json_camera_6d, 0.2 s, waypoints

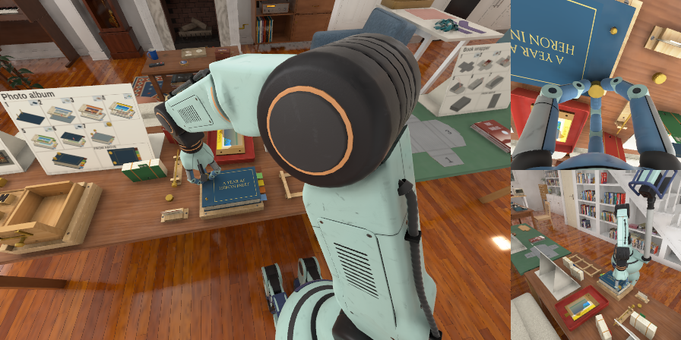R -170 21 598, 1 58 82, -100 -8 6, 19, tips 0 -18 146, 16 8 146, -14 8 146. Base. Head -10 55. Camera 1421, 0 -57 -82
{"arm": {"position": [-0.170, 0.021, 0.598], "rotation": [-0.098, 0.813, -0.574, -0.995, -0.077, 0.062], "gripper": 0.019, "thumb": [0.000, -0.018, 0.146], "index": [0.016, 0.008, 0.146], "middle": [-0.014, 0.008, 0.146]}, "base": [0.000, 0.000, 0.000], "head": [-0.175, 0.959]}

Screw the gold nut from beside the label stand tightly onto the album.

{"arm": {"position": [-0.171, 0.020, 0.597], "rotation": [-0.574, 0.669, -0.473, -0.819, -0.466, 0.335], "gripper": 0.004, "thumb": [0.000, -0.007, 0.141], "index": [0.002, 0.001, 0.139], "middle": [-0.002, 0.002, 0.140]}, "base": [0.000, 0.000, 0.000], "head": [-0.174, 0.959]}
